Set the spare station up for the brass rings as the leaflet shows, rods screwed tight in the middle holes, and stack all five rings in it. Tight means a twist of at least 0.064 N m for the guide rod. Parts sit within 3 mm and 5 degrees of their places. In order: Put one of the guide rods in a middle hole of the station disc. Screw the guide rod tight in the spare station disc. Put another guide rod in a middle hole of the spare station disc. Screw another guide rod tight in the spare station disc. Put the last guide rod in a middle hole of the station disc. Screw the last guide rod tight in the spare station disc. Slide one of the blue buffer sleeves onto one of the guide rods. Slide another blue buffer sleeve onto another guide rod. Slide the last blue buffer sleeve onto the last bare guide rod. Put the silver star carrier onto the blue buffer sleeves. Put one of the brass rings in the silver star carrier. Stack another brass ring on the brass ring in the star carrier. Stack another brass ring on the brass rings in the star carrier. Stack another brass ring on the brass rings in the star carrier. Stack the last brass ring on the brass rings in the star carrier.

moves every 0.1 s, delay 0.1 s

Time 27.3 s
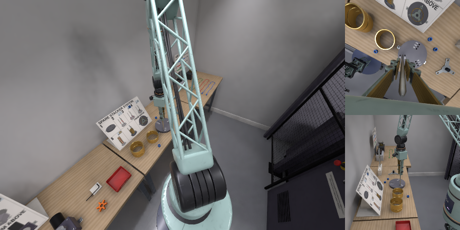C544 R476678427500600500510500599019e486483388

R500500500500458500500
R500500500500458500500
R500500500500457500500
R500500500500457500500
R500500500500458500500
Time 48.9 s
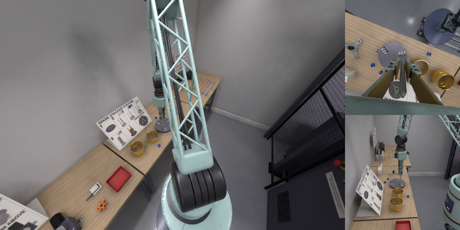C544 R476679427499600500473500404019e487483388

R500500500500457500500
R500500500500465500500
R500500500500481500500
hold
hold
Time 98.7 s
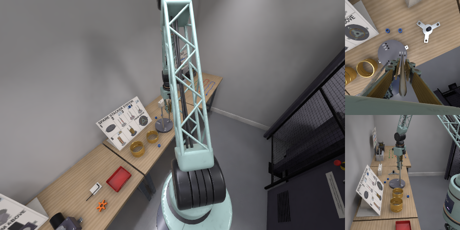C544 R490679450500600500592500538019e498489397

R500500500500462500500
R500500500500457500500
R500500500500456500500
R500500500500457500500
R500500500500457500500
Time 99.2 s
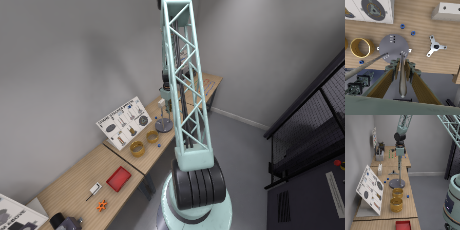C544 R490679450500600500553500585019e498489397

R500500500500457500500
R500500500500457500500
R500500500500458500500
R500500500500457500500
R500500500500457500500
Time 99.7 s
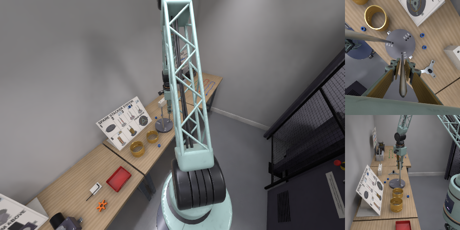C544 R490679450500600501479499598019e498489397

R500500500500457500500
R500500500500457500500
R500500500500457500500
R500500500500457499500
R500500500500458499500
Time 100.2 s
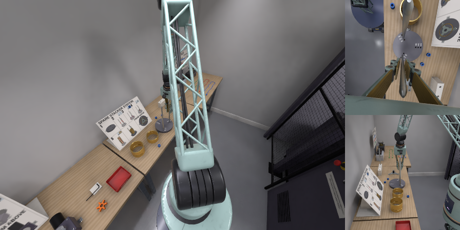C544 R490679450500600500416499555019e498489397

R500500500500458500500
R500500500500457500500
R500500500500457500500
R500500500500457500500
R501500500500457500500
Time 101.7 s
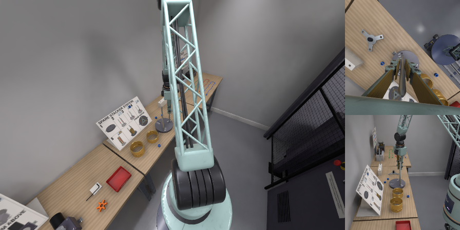C544 R490679450500600500512500401019e498489397

R500500500500500500500
hold
hold
R500500500500500500481
hold
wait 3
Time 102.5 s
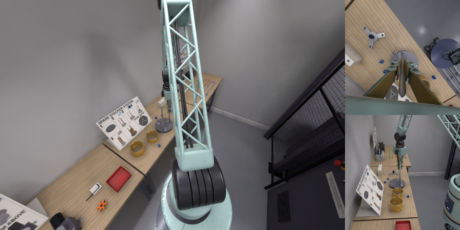C544 R490679450500600500516500401011e498489397

hold
R500500500500509500500
R500501500500526500500
R500502500500539500500
R500502500500543500500
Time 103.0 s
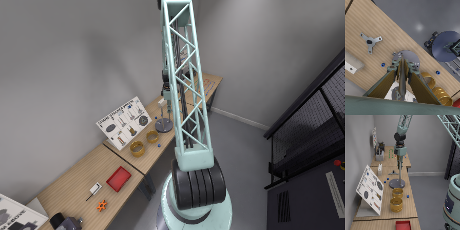C544 R490679450500600500493500400011e498489397

R500503500500543500500
R500504500500543500500
R500504500500543500500
R500504500500543500500
R500504500500543500500
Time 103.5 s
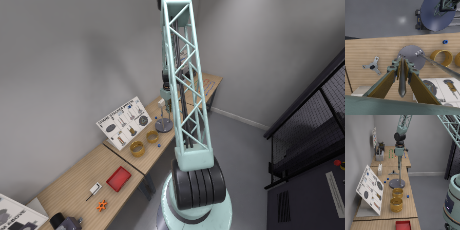C544 R490679450500600500431500428011e498489397

R500504500500543500500
R500504500501543500500
R500504500501543500500
R500504500500543500500
R500504500500543501500
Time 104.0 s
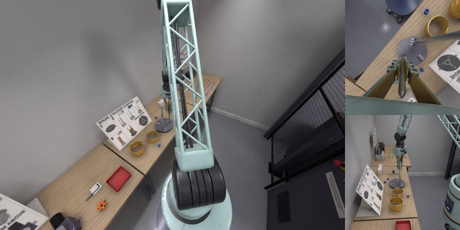C544 R490679450500600501400500504011e498489397

R500504500500544501500
R500503500500544500500
R500503500499543500500
R500503500500543500500
R500503500500543501500
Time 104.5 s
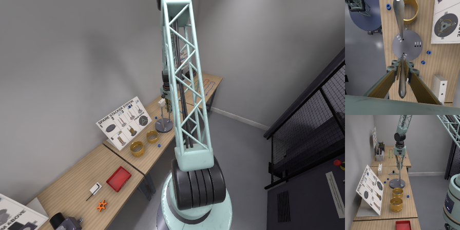C544 R490679450500600500426500567011e498489397

R500503499500544500500
R501502500500544500500
R500502500500544500500
R500502500500543500500
R500502500500543500500
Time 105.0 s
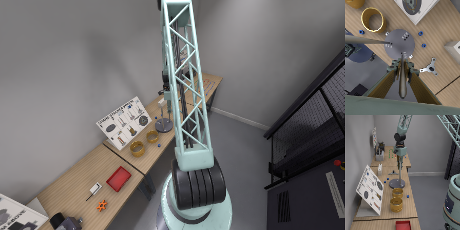C544 R490679450500600500502500600011e498489397

R500502500500544500500
R500502500500544500500
R500501500500543500500
R500501500500543500500
R500501500500544500500
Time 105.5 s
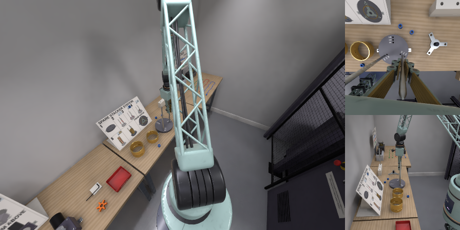C544 R490679450500600500571500570011e498489397

R500501500500534500500
R500501500500518500500
hold
hold
R500501500501500500515
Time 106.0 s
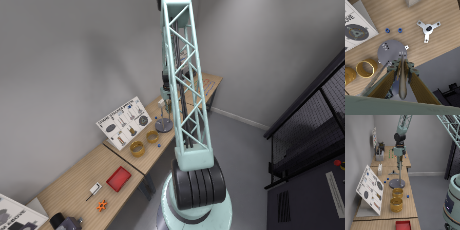C544 R490679450500600500593500538011e498490398

hold
hold
hold
R500498500500498500500
R500488500499493500500
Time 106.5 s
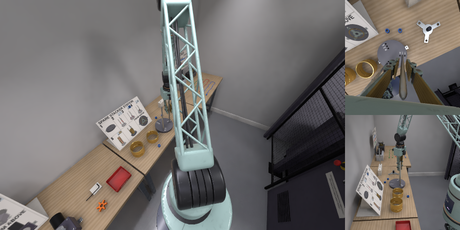C544 R490680450500600501593500538026e498489398

R500475500499485500500
R500460500500476500500
R500452500500469500500
R500446500499466499500
R500445500499465499500
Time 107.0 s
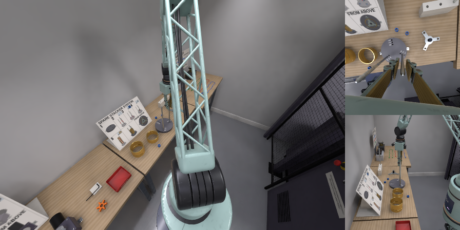C544 R490662450500600501572499569026e499480388

R500449500499467500500
R500457500499471500500
R500470501499476500500
R499481503498478499500
R499489510498475499500
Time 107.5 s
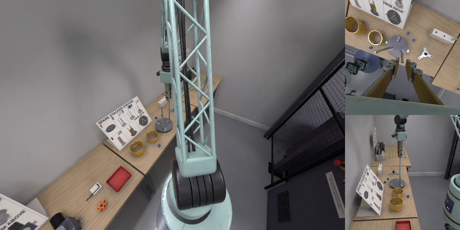C544 R490641450500600501528499596026e502467373

R497491520499470500500
R496493535499468500500
R495494547500468500500
R494498556500470500500
R495499557500471501500
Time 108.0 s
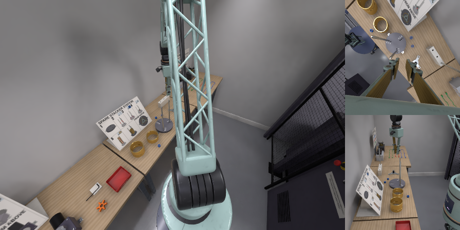C544 R489636466500600500474501597026e501471377

R496500558501470501500
R497501558501468501503
R497501557502467501500
R497502558502466501506
R496504558502466501500
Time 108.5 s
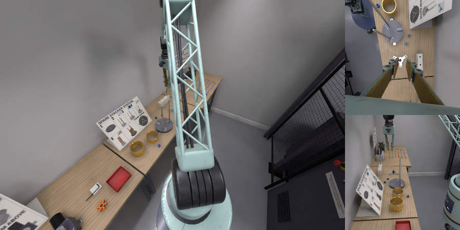C544 R487636495500600497426501568032e500487396

R496504558502466501503
R495505558502466501500
R495504558502466501500
R494504555502468500500
R495504553503469500500
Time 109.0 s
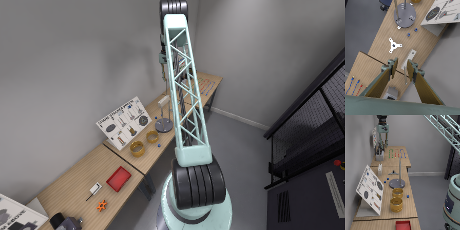C544 R485637524500600496401500512035e499511415

R494503548503471501500
R495502545503474501500
R495503536503479501500
R496503526504485501500
R498502516504491501500
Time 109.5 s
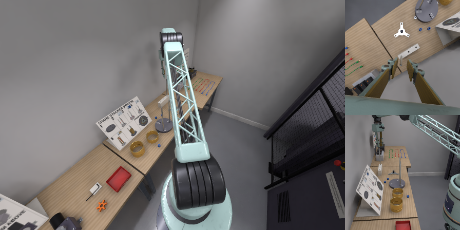C544 R482637545500600497406499467035e496541430

R499501511503495500500
R499501506502498500500
hold
hold
hold
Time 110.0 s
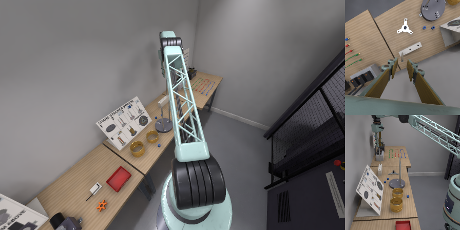C544 R481638549500600500408500460035e496547432

R500511501
R500522501500500500497
R500538501
R500546501500500500492
R500552500
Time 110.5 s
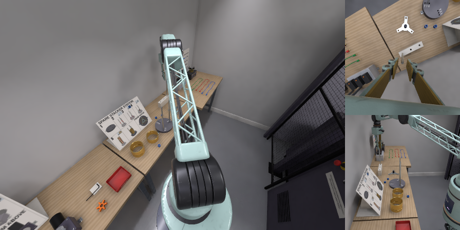C544 R482648549500600499408500460029e496549433

R500554501501500500497
R500552500
R500547500
R500537500
R500527500
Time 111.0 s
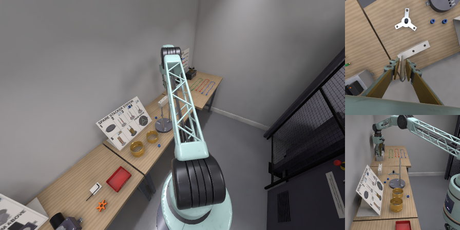C544 R482674549500600499408500460024e496560436

R500513501
R500504500501500500503
hold
R500499500500500500476
hold
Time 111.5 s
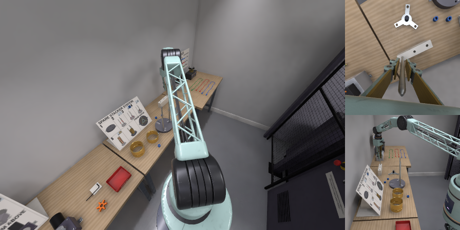C544 R482679549500600500408500460027e495562437

hold
hold
hold
hold
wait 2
R500489500
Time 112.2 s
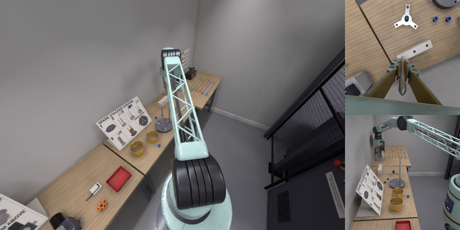C544 R482679549500600500408500460011e495563437

R500476500
R500460500
R500454500
R500460498499499500500
R499470495499496500500
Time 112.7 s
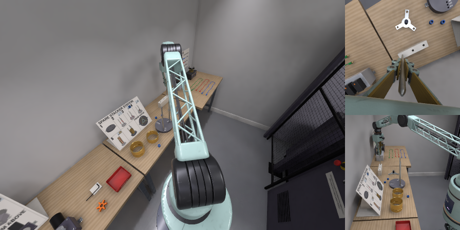C544 R482664549500600501408500460011e496555435

R497481483499489500500
R495486470500481500500
R493485458500474500500
R492484452500469500500
R491486448498466499500
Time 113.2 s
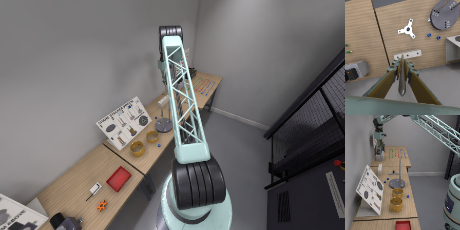C544 R479655536500600502425501434011e495533427

R491486445497465499500
R491488444497464499500
R491489444497463499500
R491489444496462499500
R490491444496462499500
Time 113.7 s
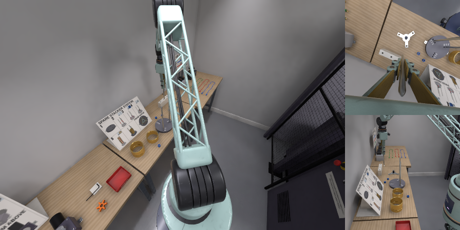C544 R474650508500600504480504402011e492504409

R490493444496461499500
R490495443497460499500
R489499444497459499500
R490503444497459499500
R490511447497457500500
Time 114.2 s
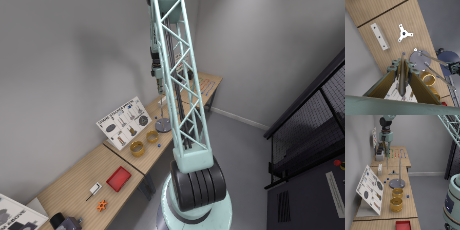C544 R469648479500600503549503413011e489486392

R489518449497456500500
R490525455497456499500
R491530459497456499500
R494533469497461499500
R497534479498466500500
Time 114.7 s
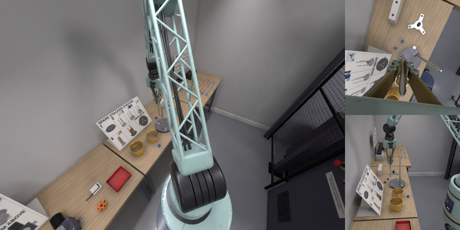C544 R464659455500600502596500473011e485480385

R498529489498476500500
R499520494499485500500
R500512497499493500500
R500507499
R500503500500499500500
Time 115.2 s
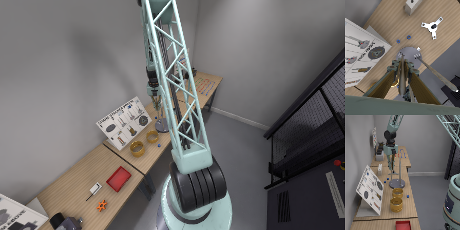C544 R464671450500600500600500504011e481486391

hold
hold
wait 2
R500500500
R499502501
R499504502
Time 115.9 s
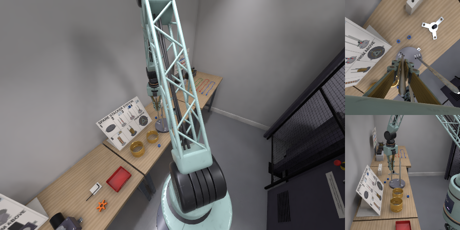C544 R464672450500600500600500505011e481487391

R499505501
R500505500
R500505500
R500505500
R500505500
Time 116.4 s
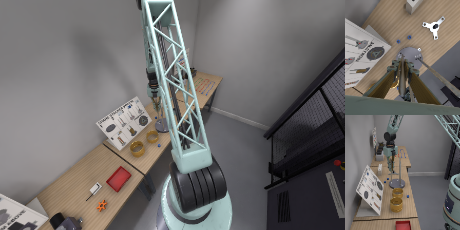C544 R463675451500600500600500505011e480489393

R500505500
R500505500
R500505500
R500499500
hold
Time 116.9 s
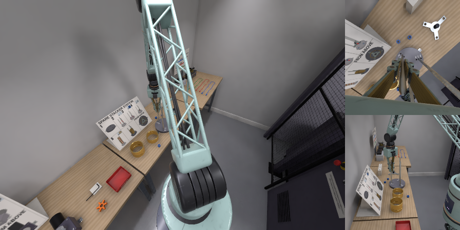C544 R463677451500600500600500505011e480490395

R500499499
hold
hold
hold
R499499499500517500500
R499500499500534500500
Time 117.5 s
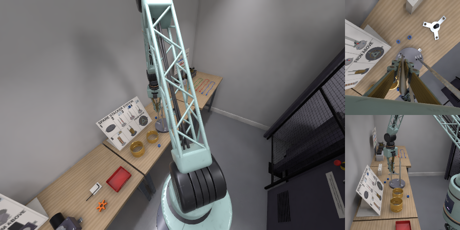C544 R463677451500600500600500505011e480490394

R499500499500543500500
R499500500500543500500
R499500500500543500500
R499501500500543500500
R500501500501543500500
